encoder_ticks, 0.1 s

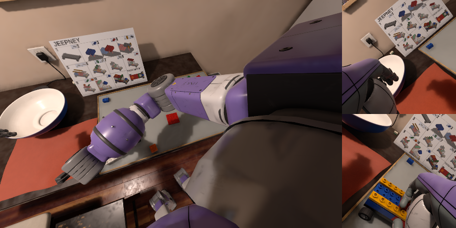R joints 76 4 -97 101 20 -104 114, 385 84 76, 0 1 -100, 95 -31 -1, 12, tips 17 27 106, 17 66 108, 7 43 74, -10 40 66. L joints 97 73 -84 101 86 -46 -2, 515 309 221, 0 0 -100, -87 50 0, 96, tips 15 12 123, 21 -106 124, 4 -106 125, -13 -107 122. Torso joints 466. Base. Head -41 61. Camera 119 -43 586, 37 -32 -87, -66 -75 0
2918,2095,940,3193,2281,864,3347,12,17,27,106,17,66,108,7,43,74,-10,40,66,3148,2882,1095,3202,3021,1525,2020,96,15,12,123,21,-106,124,4,-106,125,-13,-107,122,466,0,0,2048,1581,2742

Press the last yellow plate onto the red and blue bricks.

2908,2092,932,3188,2270,867,3352,13,17,27,107,17,66,108,7,43,74,-10,40,65,3148,2882,1095,3201,3022,1526,2019,96,15,12,123,21,-106,124,4,-106,125,-13,-107,122,466,0,0,2048,1581,2742
